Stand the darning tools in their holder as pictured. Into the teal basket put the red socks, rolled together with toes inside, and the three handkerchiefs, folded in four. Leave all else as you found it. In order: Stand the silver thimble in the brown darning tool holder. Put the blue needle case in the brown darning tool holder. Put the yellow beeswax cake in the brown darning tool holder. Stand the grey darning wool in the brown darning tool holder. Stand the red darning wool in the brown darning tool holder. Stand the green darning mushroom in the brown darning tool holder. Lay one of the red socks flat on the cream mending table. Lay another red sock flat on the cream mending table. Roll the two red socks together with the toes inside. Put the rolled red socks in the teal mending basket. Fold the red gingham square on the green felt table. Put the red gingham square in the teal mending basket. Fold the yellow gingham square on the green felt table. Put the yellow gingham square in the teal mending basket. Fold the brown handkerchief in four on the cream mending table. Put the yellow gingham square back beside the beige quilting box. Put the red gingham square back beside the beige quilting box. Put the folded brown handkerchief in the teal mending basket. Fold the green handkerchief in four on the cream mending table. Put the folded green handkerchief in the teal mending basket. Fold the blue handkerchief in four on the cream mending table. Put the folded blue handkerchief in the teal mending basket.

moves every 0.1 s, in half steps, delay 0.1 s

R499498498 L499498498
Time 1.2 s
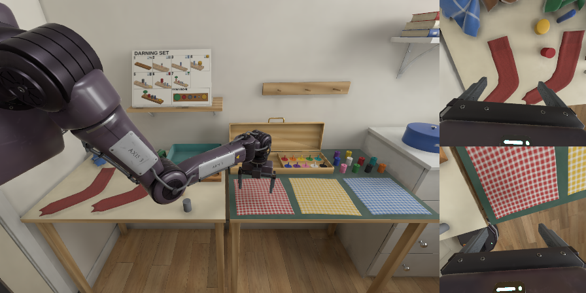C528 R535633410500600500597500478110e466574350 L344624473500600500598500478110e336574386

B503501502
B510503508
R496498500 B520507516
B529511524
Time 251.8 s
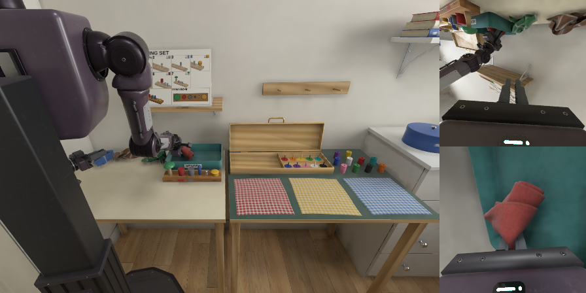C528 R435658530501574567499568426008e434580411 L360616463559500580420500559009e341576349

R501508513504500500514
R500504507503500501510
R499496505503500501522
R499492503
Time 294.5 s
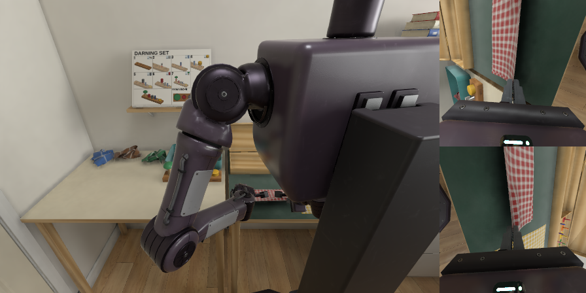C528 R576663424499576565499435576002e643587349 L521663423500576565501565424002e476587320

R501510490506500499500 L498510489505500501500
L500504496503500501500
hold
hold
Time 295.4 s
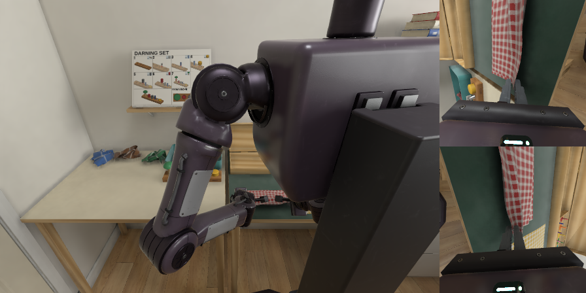C528 R577664424499573568499432573012e642587348 L520664423499573568501568427014e476587319

R501498497 L501498497
R500498488 L501498490
R499496479 L502496480
R501494474 L501494474
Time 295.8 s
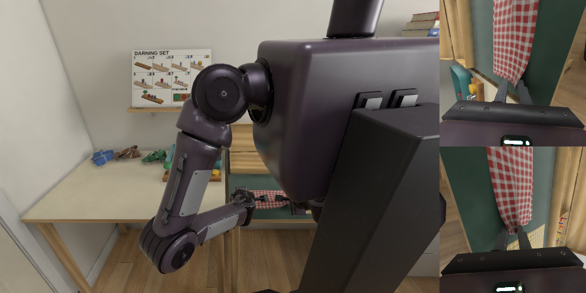C528 R577663424499573568499432573020e642587348 L520663423500573568501568427020e475587318

R502492471 L500492472
R502486471 L502486471
R500478472 L502478471
R500466477 L502466476
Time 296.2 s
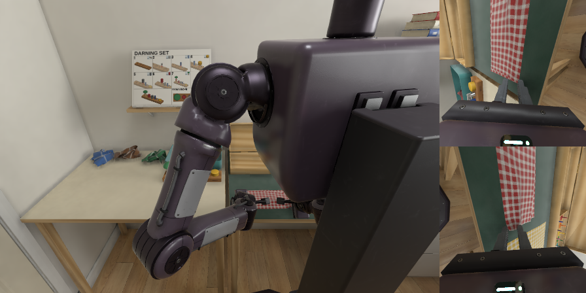C528 R577661418499573568499432573020e643586345 L520661417500573568501568427020e474585315

R501458483 L500458484
R502472492 L500472493
R501490497 L501490497
hold
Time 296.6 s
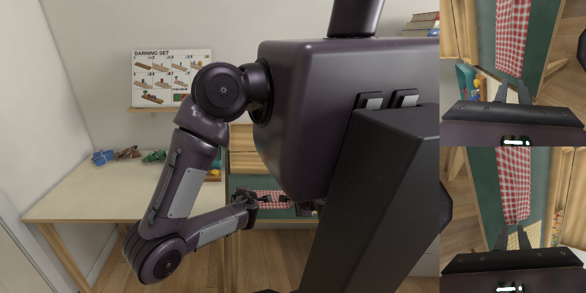C528 R577654414499573568499432573020e645584342 L520654413500573568501568427020e471582312

R500500500
hold
hold
R500500500 L501500502
hold
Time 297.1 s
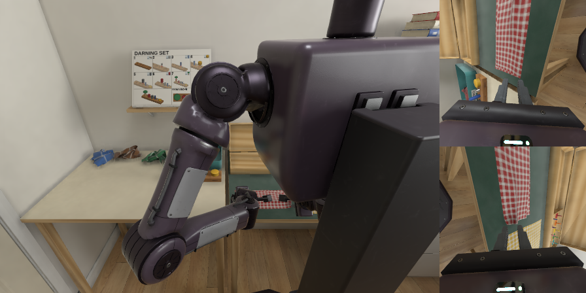C528 R577654414499573568499432573020e645584342 L520654413500573568501568427020e471582312

hold
hold
Le492502510
L502498499e470500532
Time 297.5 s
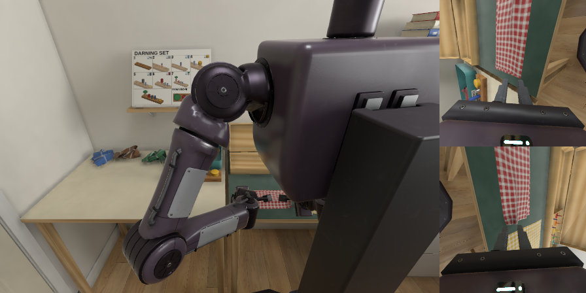C528 R577654414499573568499432573020e645584342 L521654414500573568501568427020e471582312

R500500500 Le455498550
Le454496555
Le457496558
Le462494557
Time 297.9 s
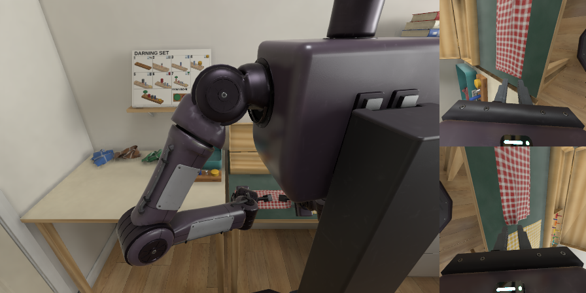C528 R577654414499573568499432573020e645584342 L521654414500573568501568427020e463582321

Le467492559
Le472490558
Le475490556
Le478490557
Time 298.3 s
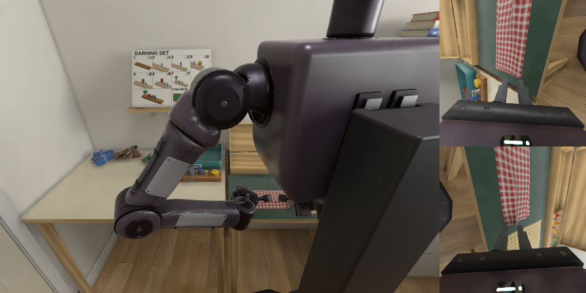C528 R577654415499573568499432573020e645584342 L521654414499573568501568427020e456580334

Le481488558
Le485488558
Le488486558
Le491486559
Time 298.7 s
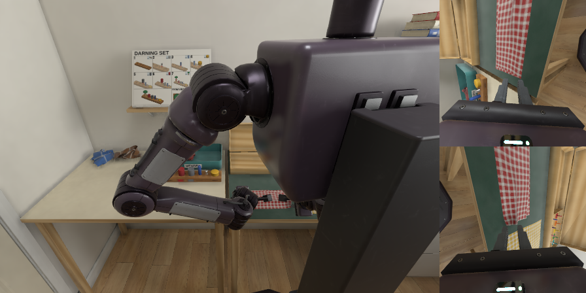C528 R577654415499573568499432573020e645584342 L521654414499573568501568427020e451578346

Le493484560
Le498484559
R501498502498498501540 L501498497498498501540e502486555
R500496512494488501540 L502496487493488500540e509500532
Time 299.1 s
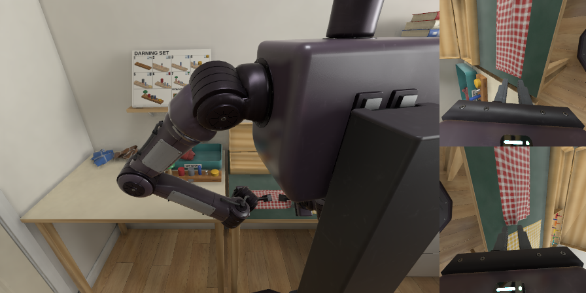C528 R577654415499573568499432573020e645584342 L521654414500573568501568427020e450574359

R497492523489476502540 L506494478489476497540e517514509
R496490528487472501540 L511492475488472495540
R493492527487472501540 L511490480488472495540
R487492529486472499532 L513492483487474494500
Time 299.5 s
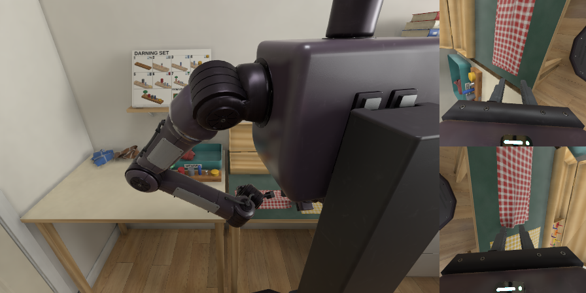C528 R576653419489578562488437577034e652582348 L521653410492578562513563423040e454576363

R485492530486472499500 L513494487487474494500e526514520
R483492531487474498500 L514494489487474494500e528512528
R481494527486474496500 L518494492489474493500e526510524
R479494527486472496500 L520496495489472493500e520510518
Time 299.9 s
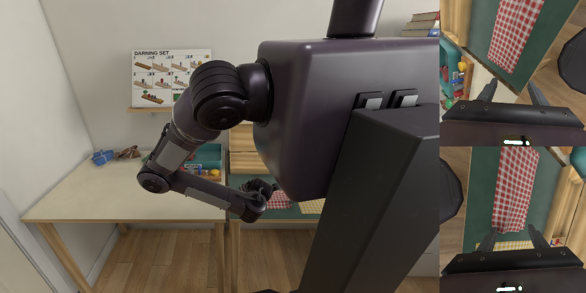C528 R573652426479584550472446579066e658579356 L524652408484584552531554422065e459579366

R479496527486472496500 L520496498489474493500e518510508
R478496525488472495500 L521496499489474490500e518512492
R475496521487472494500 L522496501491474489500
R474498520487472494500 L524498505491474489500
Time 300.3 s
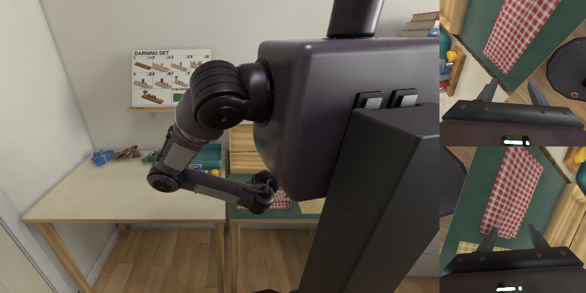C528 R568651433473589537454454576066e654583360 L529651407480589541550545426065e464582368

R474500520487472494500 L523500507491474489500
R476502519488472491500 L523500512491474489500
R475502517488470491500 L523500512493476488500
R476504514489472493500 L524502514495476487500
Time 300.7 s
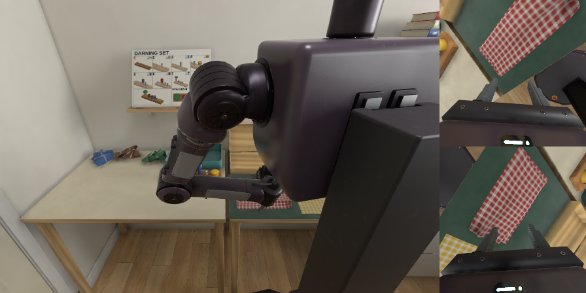C528 R563651438472593523436464568066e640591365 L534651410481593530568535435065e471587362

R477504511490472492500 L523504515496474489500
R478504510489472490500 L521504516496474489500
R478504510491472489500 L521506516495476487500
R477506509491472489500 L518508515496476486500
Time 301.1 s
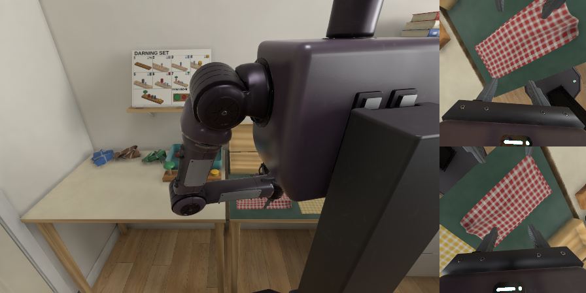C528 R558652441475596509421474555066e626595376 L539652413484596523582526448065e480592356

R481508507491472489500 L518506515497476488500
R482508506493472488500e448492549 L516508516497474488500
R483508507495472487500e435494527 L516508516499474487500
R484508505495472487500e422496506 L514510512501476486500
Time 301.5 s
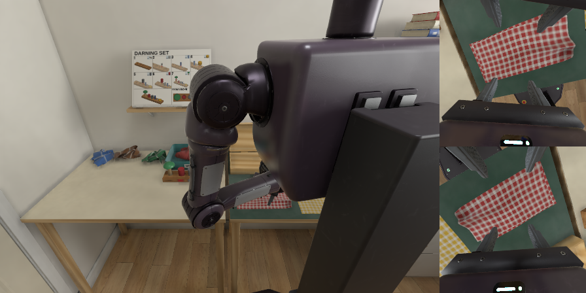C528 R554654443482598499409484538066e615594387 L543654417490598517592515464065e491596349

R486510499495472487500e437492507 L513510511501476486500
R487512498496472486500e459488517 L512510509501476486500
R489510502496472486500e472488523 L512510509502476487500
R489512502497472490500e483490522 L512512505502474492500
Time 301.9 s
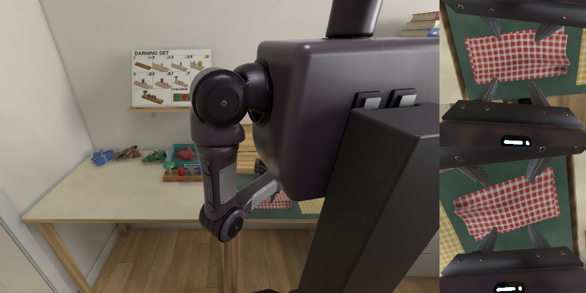C528 R550657444493599492402495518066e602592389 L546656420498599516598505482065e504596341

R488510500500476496500e493494516 L510510501502476496500
R495506499499488498500e500498507 L506504499502486499500
R499500498500496500500 L502500499502496499500
hold
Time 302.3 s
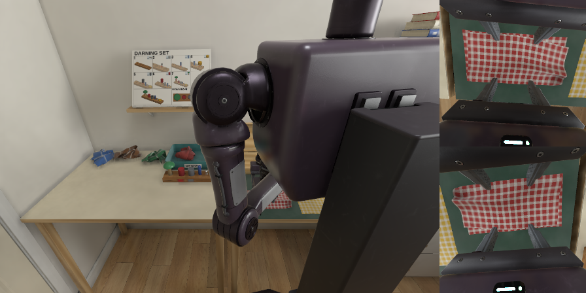C528 R548659445500599489400500501066e599591392 L548659421500599517600501498065e510596338

hold
hold
R501500497 L502500499
R502512496 L502512499
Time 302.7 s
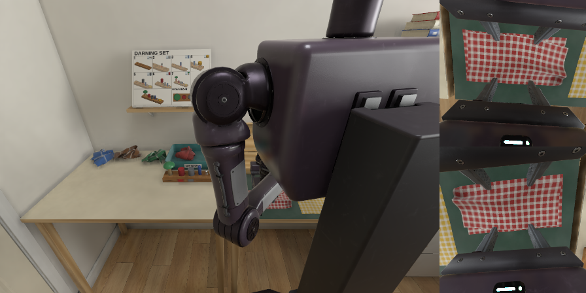C528 R548659444500599489400500501066e599591392 L548659421500598517600500498065e511595337

R501524495e518502503 L501524502
R500526496e516502504 L501526502
R501522497 L499524498
R500518500 L500518496
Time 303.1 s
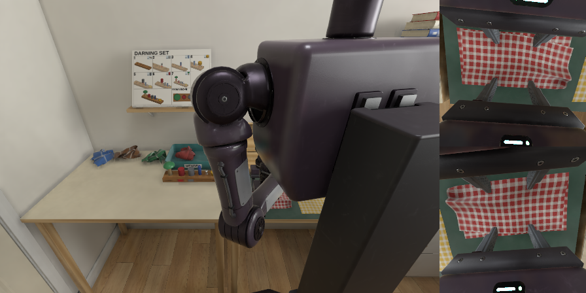C528 R548664444500599489400500501066e602591392 L548664422500599517600500498065e514595336

R499514498 L499514498
R501510497 L499510498
R501506497 L499506498
hold
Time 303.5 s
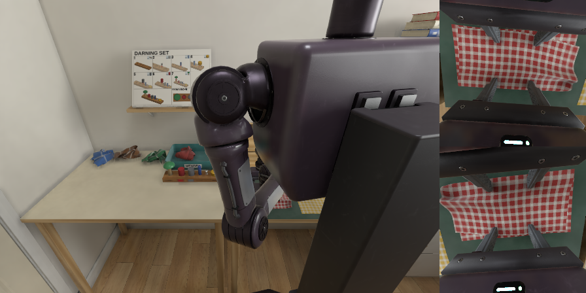C528 R548667444500599490400500501066e604591394 L548667422500598517600500498065e516595335

L501504497
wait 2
R501504497500500500490 L501504497500500500490
R501504497500500500490 L501504497500500500490
R501504497500500500490 L501504497500500500490
hold
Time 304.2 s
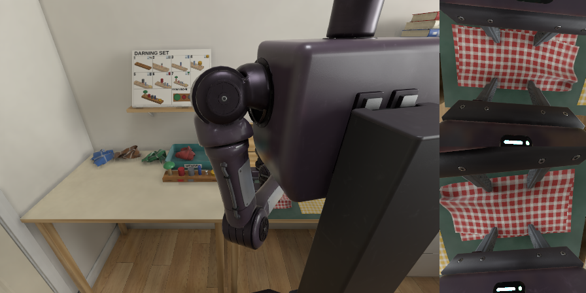C528 R548667444500600490400500501066e604591394 L548667422500598518600500498065e516594335

R501504497500500500490 L501504497498500501490
R501504497498500501490 L501504497498500501490
R501504497498500501490 L499504498500500500490
R500504496500500500490 L496504498500500500490
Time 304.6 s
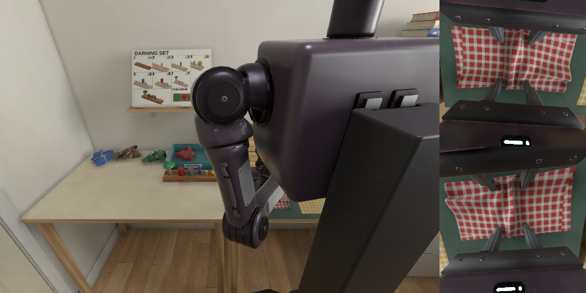C528 R549667444499599490400500501040e604591394 L549667422500598517600500498046e516595336

R500504496500500500490 L496504498500500500490
R500504496500500500490 L499502498500500500490
R500504496498500501490 L501502497500500500490
R500504496498500501490 L501504497500500500490
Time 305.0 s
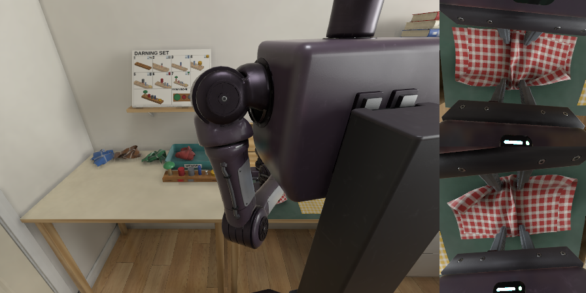C528 R548667444500600490400500501021e605591394 L548667422500598518600500498028e516595335

R501504497500500500490 L500504496500500500490
R500504496500500500491 L499504494499500498490
R500504496500500500493 L499504494497500499490
R501504497500500500494 L500504493498500501494
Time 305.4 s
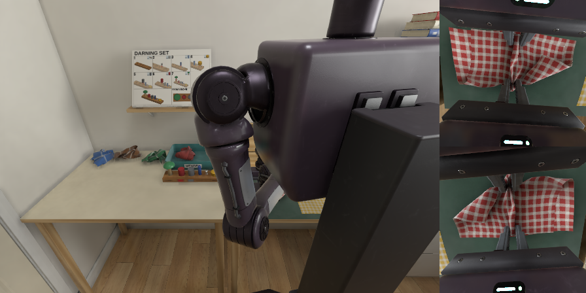C528 R548667444499600490400500501011e604591394 L548667422500598518600500498010e516594335

R501504497499500498494 L500504493498500501495
R501504497497500499494
R501504497498500501494
hold
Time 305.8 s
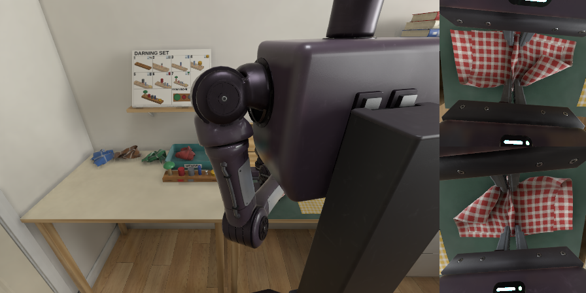C528 R548667444500599489400500501011e604591394 L548667422500598518600501498004e516595336

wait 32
R501504497500502500540 L499504491497500499540
R501504497500502500540 L499504491497500499540
R502504496500500500540 L499504491497500499540
R502504496500500500540 L499504491497500499540
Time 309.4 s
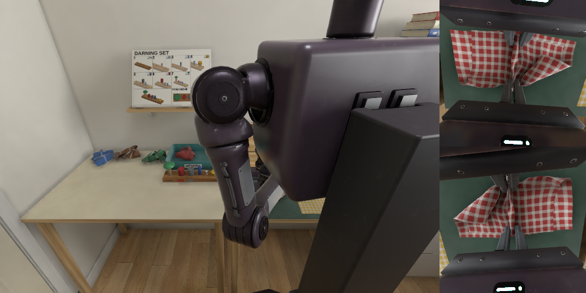C528 R548667444499599489400500501011e604591394 L548667422500598518600500498006e516595335

R500504496500500500540 L497504495500500500540
R501504497500500500530 L496504498500500500532
hold
hold
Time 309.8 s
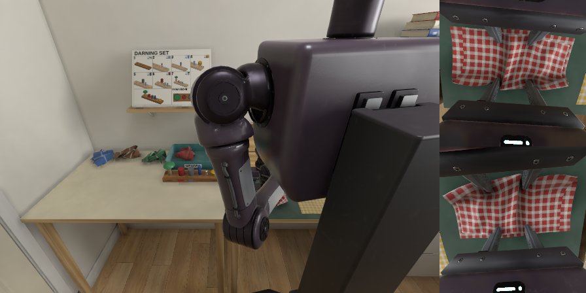C528 R548667444499599490400499501050e604591394 L549667422501598518600500498063e516594335

hold
hold
hold
hold
Re503496510
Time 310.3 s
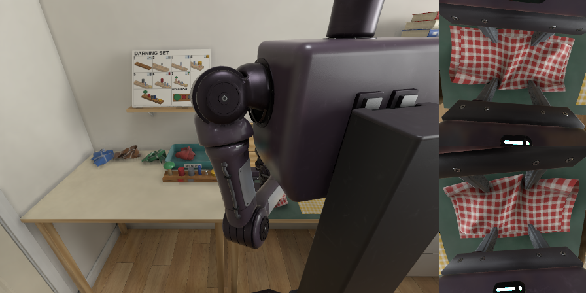C528 R548667444499599490400499501065e604591394 L549667422501598518600500498066e516594335

Re509490527
R502504496e514484540
Re516480544
Re515478545
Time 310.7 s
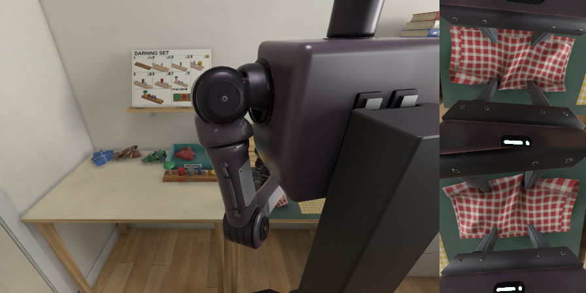C528 R548667444499600490400500501065e606589399 L549667422501598518600500498066e516595335

Re514476543
Re514474543
R501504497e513472541
Re510472541
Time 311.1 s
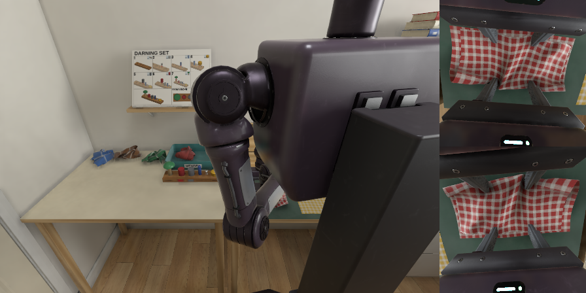C528 R548667444500600490400500501065e609584408 L549667422501598517600500498066e516594335

Re509470539
Re506470538
Re503468537
Re502466536
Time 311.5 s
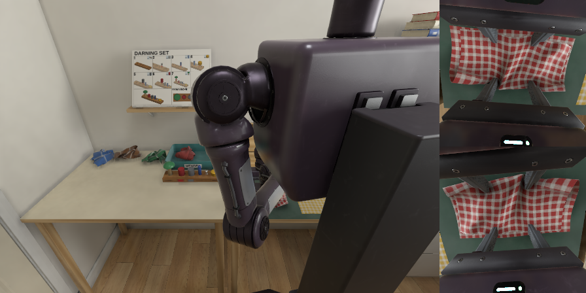C528 R548667444500599490400500501065e611578416 L549667422501598518600500498066e516594335

Re500464535
Re496464533
Re495464531
Re492464530
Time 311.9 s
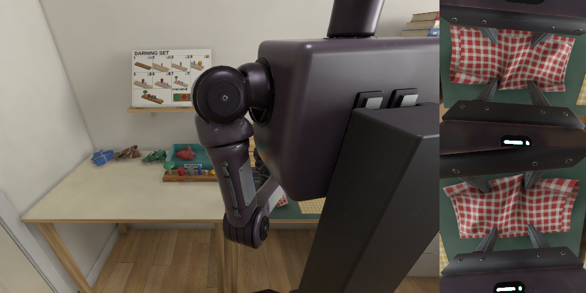C528 R548667444500599490400500501065e611570424 L549667422501598518600500498066e516594335

Re488462528
R501502497e488464523 L495502496
R501496497e495476515 L495496496
R501488497e501486509 L495488496
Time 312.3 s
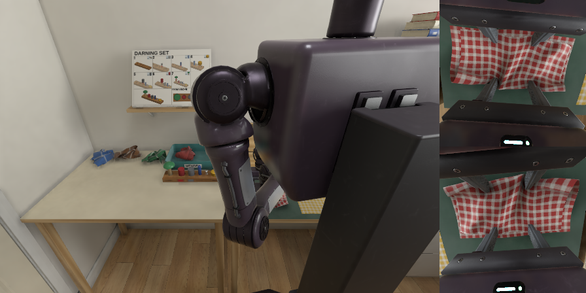C528 R548667444500599490400500501065e609562430 L549667422500598517600500498066e516594335

R501474497e504484511 L499474498
R501460497500502500500e513478513 L501462497501500502500
R503450498500508504500 L497450495500508504500
R506446503501516509500 L491444493500516507500e446508546
